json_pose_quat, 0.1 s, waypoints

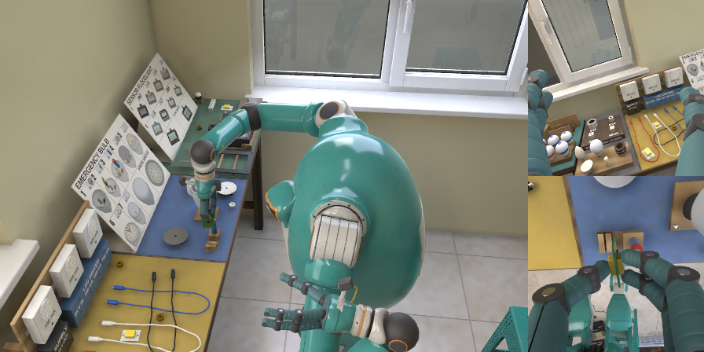R 402 -101 132, 3 1 -100, 0 -100 -1, 9, tips 0 -13 146, 12 13 147, -12 13 146. L 112 423 418, 98 -13 12, -9 -94 -33, 126, tips 0 75 145, 12 -74 147, -12 -74 147. Base. Camera 25 1084 1244, 13 -77 -62, -99 -15 -2
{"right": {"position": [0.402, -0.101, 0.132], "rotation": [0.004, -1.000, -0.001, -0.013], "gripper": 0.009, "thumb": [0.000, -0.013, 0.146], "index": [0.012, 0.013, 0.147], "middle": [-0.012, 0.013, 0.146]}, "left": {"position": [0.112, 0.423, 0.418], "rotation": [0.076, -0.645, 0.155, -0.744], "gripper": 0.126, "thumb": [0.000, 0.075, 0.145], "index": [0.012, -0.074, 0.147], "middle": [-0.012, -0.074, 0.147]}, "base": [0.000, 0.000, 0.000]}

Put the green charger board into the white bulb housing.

{"right": {"position": [0.408, -0.122, 0.157], "rotation": [0.003, -1.000, 0.003, 0.000], "gripper": 0.000, "thumb": [0.000, -0.008, 0.144], "index": [0.012, 0.008, 0.145], "middle": [-0.012, 0.010, 0.145]}, "left": {"position": [0.112, 0.422, 0.418], "rotation": [0.074, -0.651, 0.156, -0.739]}}
